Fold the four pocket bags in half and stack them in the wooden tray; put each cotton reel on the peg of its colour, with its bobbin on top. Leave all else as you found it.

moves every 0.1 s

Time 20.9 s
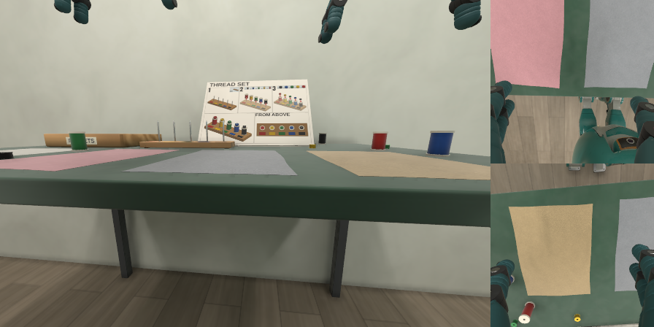C510 R542465309501600499401501512126t500425646i512574647m488574647e606425277 L451453318499600500599501488126t500575645i512426647m488426647e389425290 E507510

hold
R500498500 L500498500
R500494500e500503505 L500494499e501501505
R500489499e500502508 L500489499e501500508
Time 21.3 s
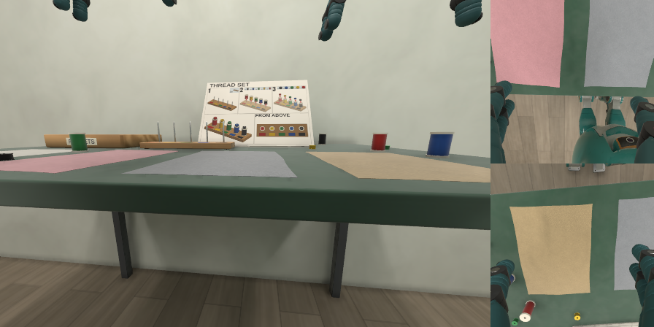C510 R543470306500600499401501514126t500425646i512574647m488574647e607432274 L453458316499600500599501487126t500575645i512426647m488426647e391431290 E507510

R500484500e499497507 L500485500e502494507
R500480500e498493506 L500480500e503490505
R500475499501500500500e497491506 L500475499501500500500e504486504
R500474499e497488505 L500474500e503481501
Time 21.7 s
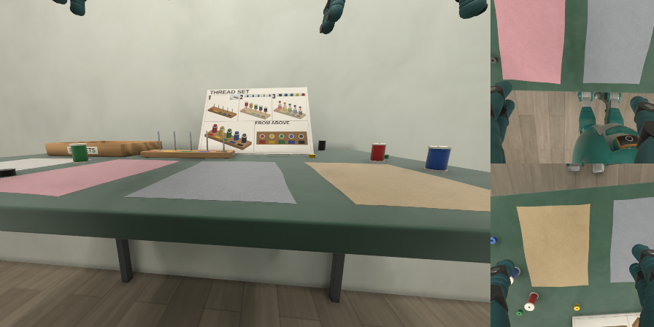C510 R546462304500600501401500513126t500425646i512574647m488574647e609431276 L455450314499600501599501488126t500575645i512426647m488426647e395429290 E507510

R499475500e497485503 L500475500e502478498
R500480500e498484501 L500479500e501479497
R500480500e498485501 L500480500e500479497
R500479500e498483501 L500479500e500478497
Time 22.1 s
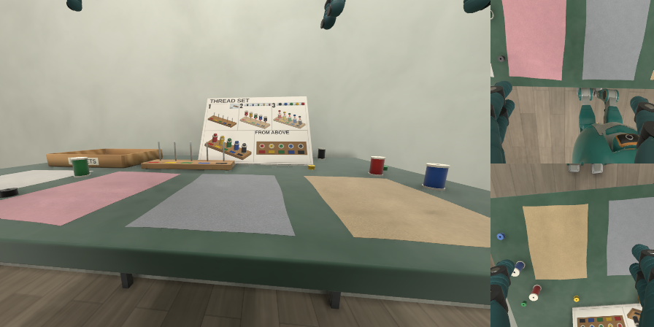C510 R545459305500600500401500514126t500425646i512574647m488574647e607432276 L455448315499600501599501487126t500575645i512426647m488426647e395427291 E507510

R500476500e497481500 L500476499e501477497
R500477500e498481499 L500477499e501478497
R500477499e497481499 L500477499e501478496
R500479499501500500500e498482499 L500479500501500500500e501479496
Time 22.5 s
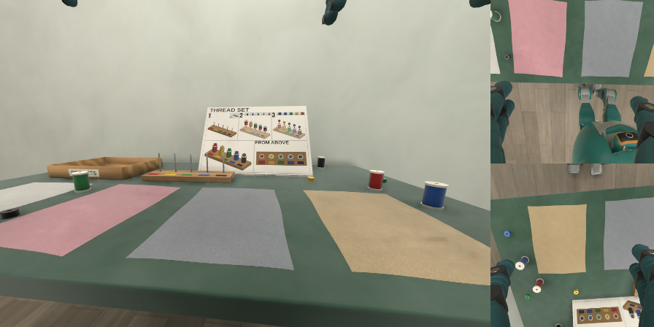C510 R543456301501600501401501513126t500425646i512574647m488574647e604431273 L453445311499600501599501487126t500575645i512426647m488426647e393424286 E507510

R499480500e498482498 L500480500e500480496
R500481500e498481497 L500481499e500480497
R500477499e497479496 L500477499e501478496
R500476499e497479496 L500476499e502478496
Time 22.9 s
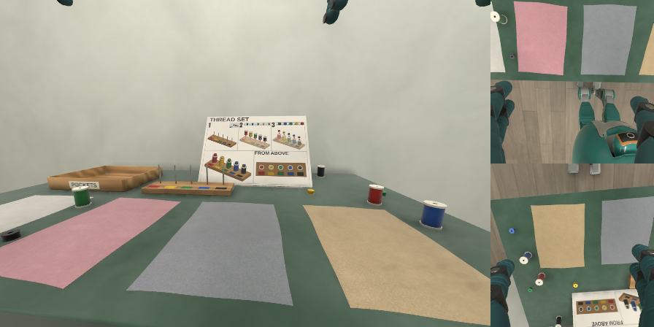C510 R546461302500600501401500513126t500425646i512574647m488574647e607436273 L456449311499600502599501488126t500575645i512426647m488426647e397429284 E507510

R500477499e497479495 L500477499e501478495
R500478500e497477493 L500478499e501477493
R499481500e496480493 L500481500e501480494
R500480500e495481492 L500480500e502480493
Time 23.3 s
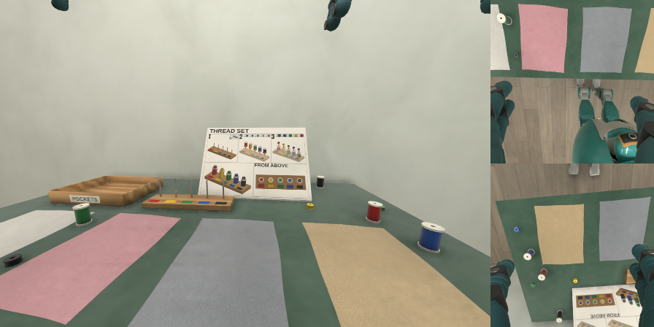C510 R548466297501600501401500514126t500425646i512574647m488574647e607442265 L458454307499600501599501487126t500575645i512426647m488426647e400434279 E507510

R500479500e494480490 L500479501e503478490
R500485501e494482488 L500484502e503478488
R500492502e493488490 L501492502499500500500e503483489
R500498503499500500500e494498496 L501498503e503492494
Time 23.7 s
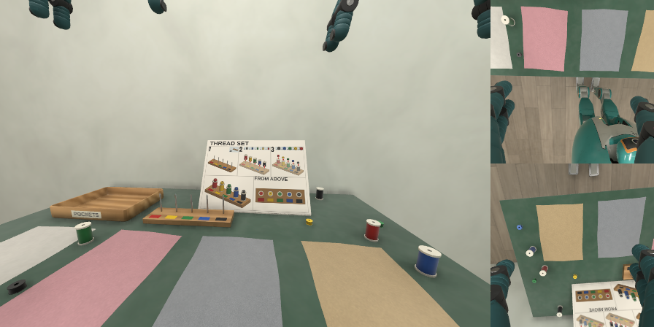C509 R544474299501600501401500514126t500425646i512574647m488574647e600448263 L454462309499600501599501487126t500575645i512426647m488426647e397439276 E507510

R501503504498500500500e496505502 L500503504499500500500
L500503503499500500500
R500498500
hold
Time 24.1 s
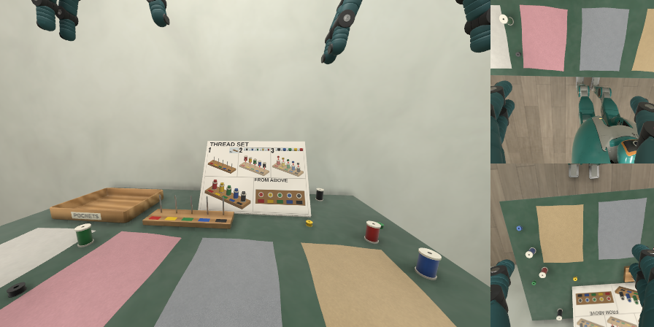C510 R544477300501600499401501513126t500425646i512574647m488574647e599451263 L454465310499600499599501487126t500575645i512426647m488426647e398440276 E507510

hold
E500503
E498521
E496550
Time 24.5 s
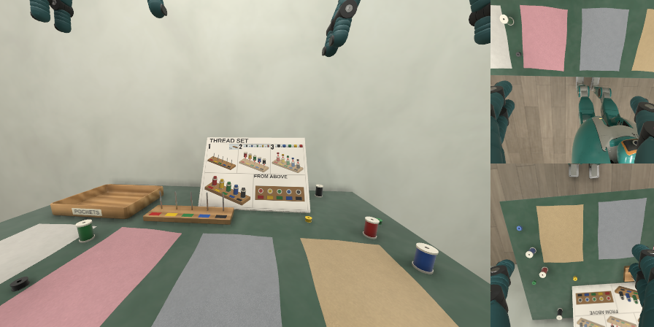C511 R544476300501600499401501513126t500425646i512574647m488574647e599451263 L454464310499600499599501487126t500575645i512426647m488426647e398440275 E507512

E493578
E492589
E493577
E496549
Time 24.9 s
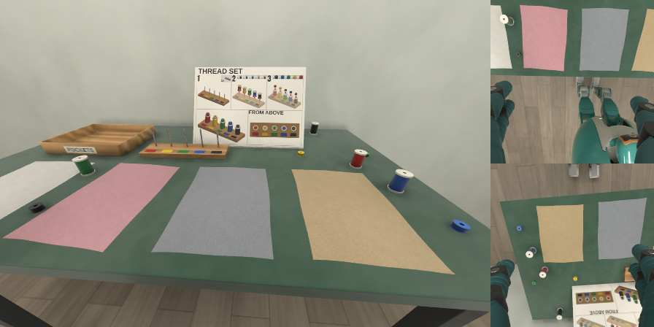C531 R545464300501600499400501509126t500425646i512574647m488574647e601439266 L454452307499600500600501491126t500575645i512426647m488426647e399428270 E505532

hold
L500499500
hold
R500499500
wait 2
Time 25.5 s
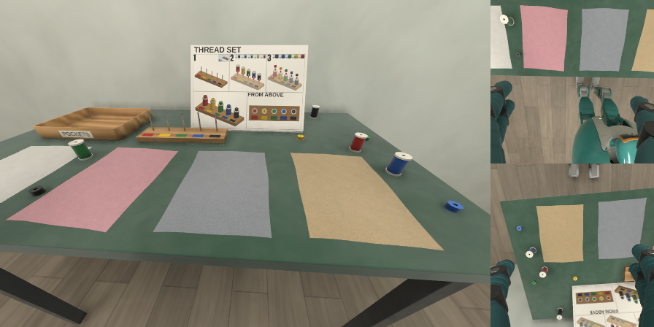C535 R541463300501600499400501510126t500425646i512574647m488574647e597438266 L450451308499600500600501491126t500575645i512426647m488426647e395427271 E505535

E504499
E524496
E555491
E587487
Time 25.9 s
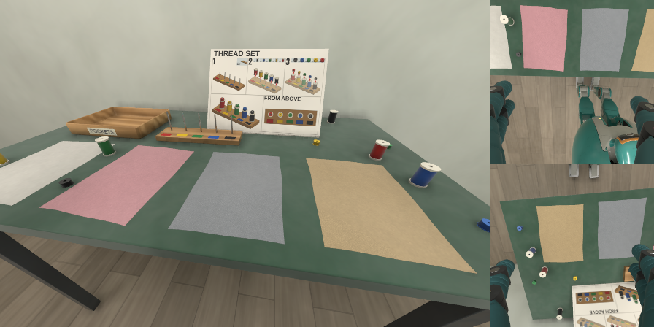C534 R547464295501600499402501517126t500425646i512574647m488574647e600439256 L457453309499600500599501483126t500575645i512426647m488426647e400428277 E512534

E605484
E602485
E578488
hold
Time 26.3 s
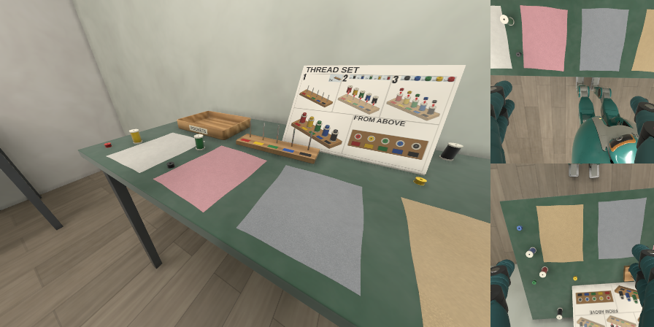C531 R571464271500600499418501557126t500425646i512574647m488574647e604439214 L496453321499600500583501444126t500575645i512426647m488426647e430428316 E536530

hold
hold
hold
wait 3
E494500
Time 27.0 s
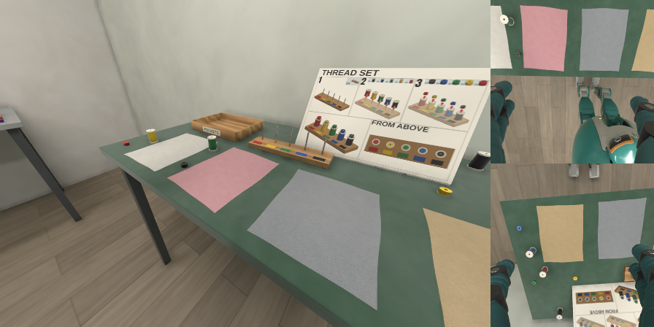C530 R577466271500600499422501563126t500425646i512574647m488574647e605441212 L506454327499600500578501437126t500575645i512426647m488426647e440430327 E538530

E471502
E439504
E408505
E392506
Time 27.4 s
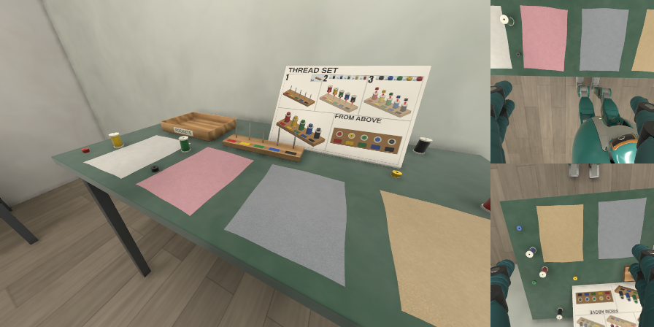C530 R570466277500600499414501550126t500425646i512574647m488574647e606440222 L490454321499600500587501450126t500575645i512426647m488426647e425430311 E526531

E396506
E419505
hold
hold
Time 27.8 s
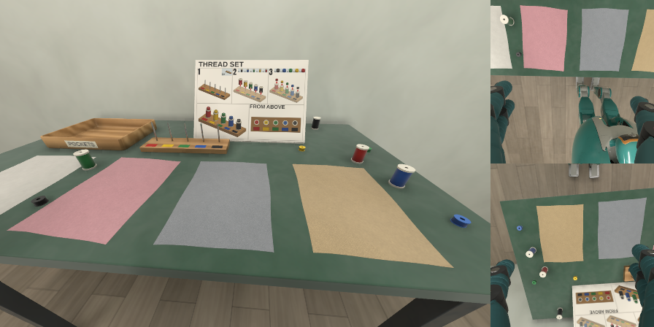C533 R545463300501600499400501510126t500425646i512574647m488574647e601438266 L454451308499600500600501491126t500575645i512426647m488426647e400427271 E505532

hold
hold
hold
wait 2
R499501500500499500500 L500502500500499500500
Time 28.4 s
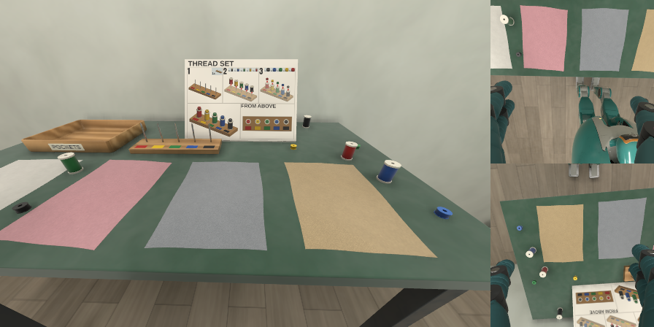C533 R542463302501600499400501505126t500425646i512574647m488574647e599438270 L451451305499600500600501495126t500575645i512426647m488426647e398427266 E503532

R498503501500498500500t500501500i500499500m500499500e500496498 L501504501500497500500t500498500i500501500m500501500e499497497
R495509503500494500500t500505502i500496501m500496501e500495498 L502510502500494500500t500495502i500504502m500504502e498495495
R492514504500490500500t500503500i500497500m500497500e499495499 L504516503500491500500t500497500i500503500m500503500e498494495
R489521505500487500500t500504501i500497501m500497501e497496501 L506524505500487500500t500496501i500503501m500503501e498495496
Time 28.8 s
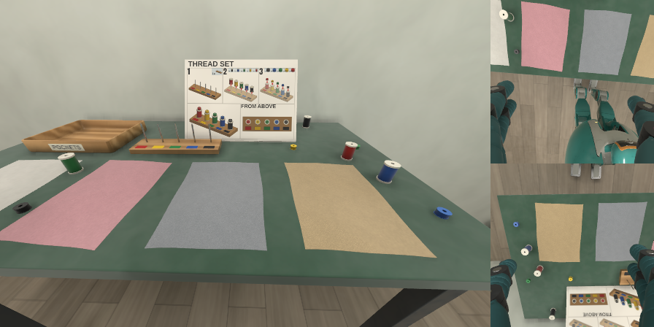C533 R539467303501600499400501497125t500428647i512571647m488571647e599436270 L452456306499600499600501504126t500572646i512429648m488429648e397426265 E503532

R486523506500484500500t500511503i500492503m500492503e496496501 L507527506500484500500t500489503i500508502m500508502e499498497
R485524507500483500500t500503499i500497499m500497499e494502504 L507528505500483500500t500497499i500503499m500503499e499503501
R485525507500483500500 L507529505500483500500e499508504
R486526507500483501500t500498498i500501498m500501498 L507530506500483500500t500502497i500500498m500500498e500508505
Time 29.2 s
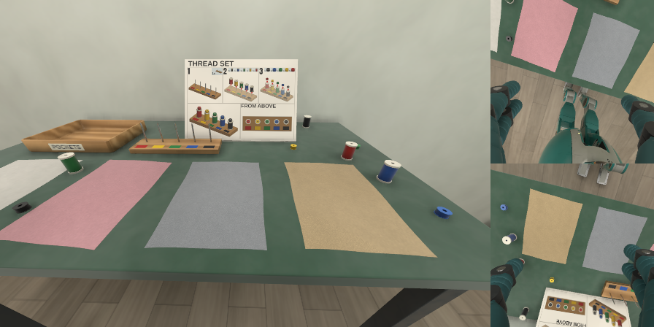C533 R533477306501600499404501473114t500434647i512566648m488566648e596437272 L455468308499600499596501528115t500566647i512434648m488434648e397426265 E503532

R486524507501483501500t500501499i500498499m500498499 L507529506500483499500t500499499i500503499m500503499
R486525506501483500500t500503500i500496500m500496500 L507530506500483499500t500497500i500504500m500504500
R485525506501483500500t500508500i500492500m500492500 L507530506501483500500t500496500i500505500m500505500
R485525507500483500500t500504500i500496500m500496500 L507530506500483500500t500496500i500505500m500505500
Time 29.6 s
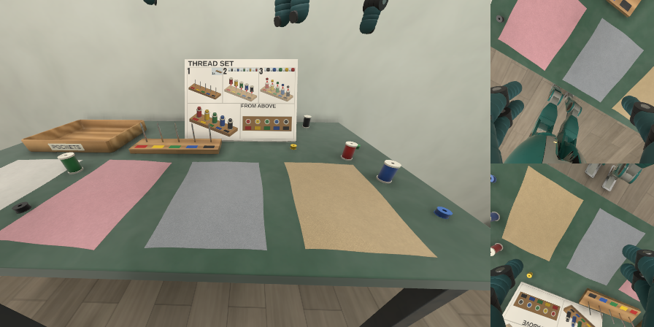C533 R527488309501600500414501449108t500436646i512562647m488562647e592443276 L457481311499600500586501551110t500564646i512437647m488437647e398430268 E503532

R485525507500483500500t500506500i500496500m500496500 L507529506500483500500t500493500i500505500m500505500
R486525507500483500500t500506500i500496500m500496500 L507529506500483500500t500492500i500505500m500505500
R486525507500483500500t500508500i500492500m500492500 L507530505500483500500t500491500i500505500m500505500
R485525507500483501500t500507500i500496500m500496500 L507529505500483499500t500493500i500505500m500505500
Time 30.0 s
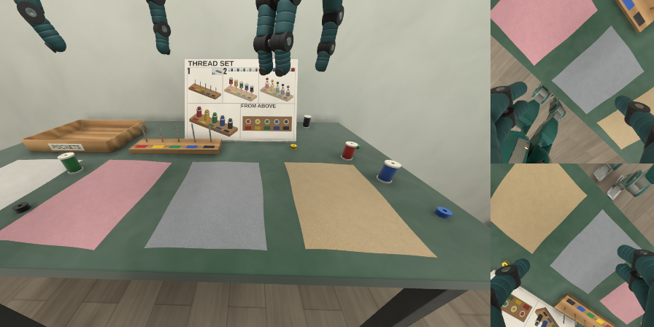C533 R521499312501600499430500429095t500444646i512556647m488556647e586450279 L461493313499600499570501571096t500556646i512443647m488443647e400434271 E503532

R485525507501483501500t500507500i500496500m500496500 L507529506501483500500t500493500i500505500m500505500
R486525507501483500500i500496500m500496500 L507529506501483500500t500495500i500505500m500505500e507507508
R486525507501484500500t500506500i500491500m500491500e487511505 L507530506500483500500t500494500i500505500m500505500
R486525506500484500500i500495500m500495500e486510504 L507529506500484499500t500495500i500505500m500505500
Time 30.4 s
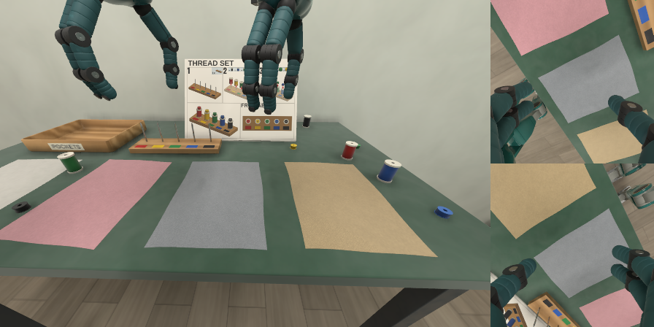C533 R515510315501600500450500414082t500451646i512550647m488550647e581456282 L463506316499600500550501587083t500549646i512449647m488449647e403438275 E503532

R485524507500483500500t500506500i500495500m500495500 L507528506500484499500t500494500i500505500m500505500
R485527507500483500500i500495500m500495500 L507530505500483500500t500495500i500505500m500505500
R485526507501483501500t500506500 L507530506500483500500t500494500i500509500m500509500
R486524507501483501500i500495500m500495500 L507529506500483500500i500505500m500505500
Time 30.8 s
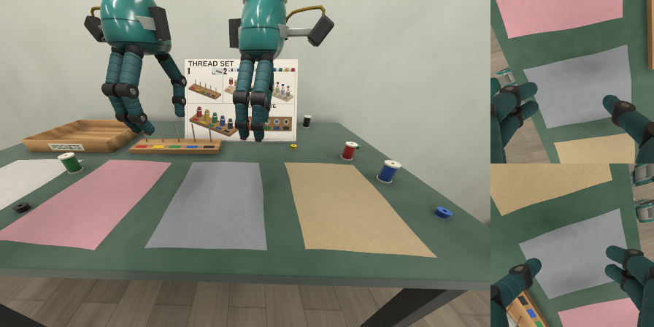C533 R508521318500600500473500404070t500457646i512544647m488544647e574462284 L467519319500600499527501596070t500542646i512455647m488455647e406444279 E503532

R486525506501483500500i500495500m500495500 L507530505500483500500i500505500m500505500
R487526506501484500500t500504500i500495500m500495500 L506530505500484500500t500496500i500505500m500505500
R490527505500486500500i500495500m500495500 L505531504501486500500i500505500m500505500
R493529503500492500500i500495500m500495500 L503531503501491500500i500505500m500505500
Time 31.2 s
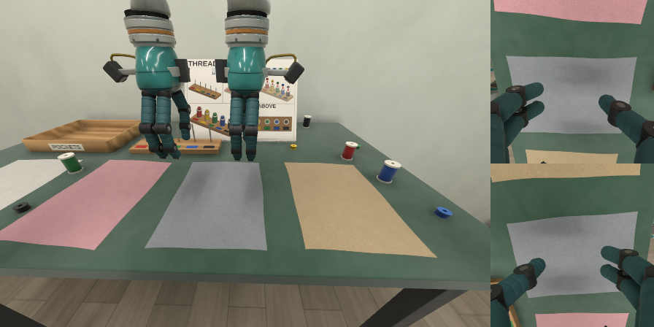C533 R503532320500600500497500400060t500462646i512539647m488539647e568469284 L469532321500600500503500600060t500538646i512461647m488461647e410450282 E503532

R496531502t500507498i500494499m500494499 L502532501t500494499i500504500m500504500
R498533501t500501500i500498500m500498500 L501533500t500499500i500502500m500502500
R500532501e497514499 L500532500
R500528500t500498500 L500528500
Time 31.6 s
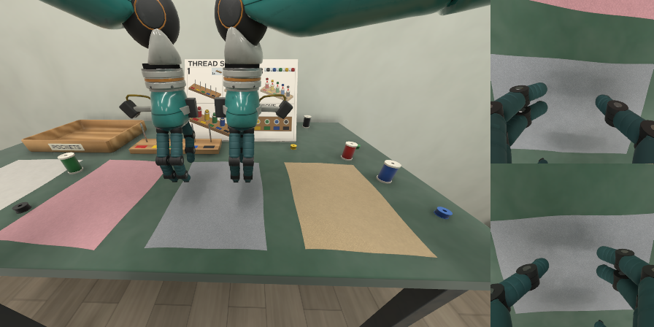C533 R502546321500600500499500400054t500464646i512535647m488535647e565476284 L470546321499600500501500600054t500535645i512464647m488464647e412458284 E503532

R500523500 L500523500
R500514500 L500514500
R500507500 L500508500
hold
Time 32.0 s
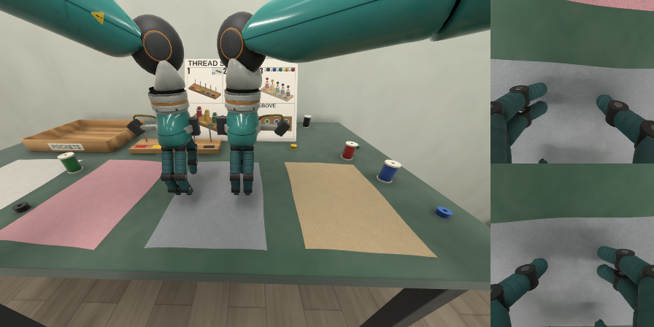C533 R502552321500600500499500400055t500464645i512536647m488536647e564479283 L469553321499600500501500600055t500536646i512464647m488464647e413462285 E503532

hold
hold
R500501500 L500500500
L500501500
R500502500 L500502500
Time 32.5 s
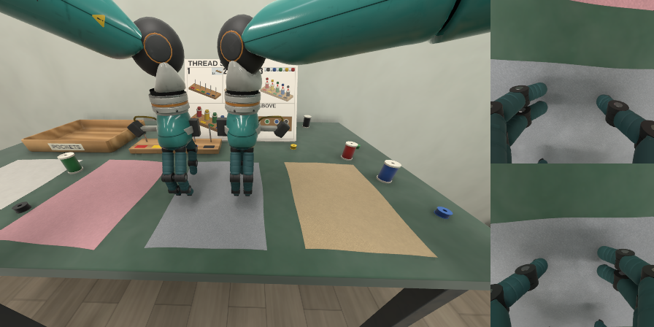C533 R502553321500600500499500400055t500464645i512536647m488536647e564479283 L469553321500600500501500600055t500536646i512464647m488464647e413462285 E503532

R500504500 L500504500
R500506499 L500506500
R500507500 L500507500
R500508500 L500507500
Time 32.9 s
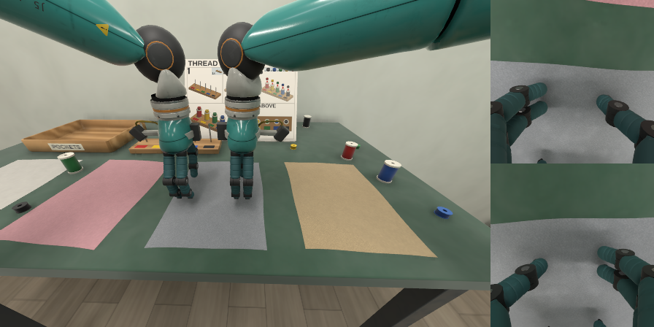C533 R502555321500600500499500400055t500464645i512536647m488536647e564481283 L469555321500600500501500600055t500536646i512464647m488464647e414464285 E503532

R500508500 L500508500
R500506500 L500507500
R500504501 L500505500
R500503500
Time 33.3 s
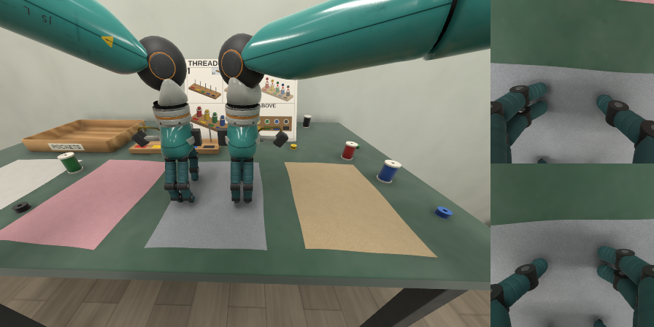C533 R502558321500600500499500400055t500464645i512536647m488536647e564482283 L469558321499600500501500600055t500536646i512464647m488464647e414465285 E503532

hold
L500501500
hold
hold
R500502500
